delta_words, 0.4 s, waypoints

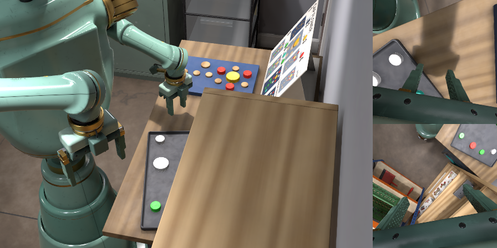R -215 869 771, 0 100 0, 80 0 61, 110. L -69 1267 1382, 0 100 -1, 71 1 70, 47. Base. Camera 1348, -2 70 72, 100 3 0

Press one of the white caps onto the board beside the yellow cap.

R right 0 L left 52 down 12 near 83 cw 6 B500500500
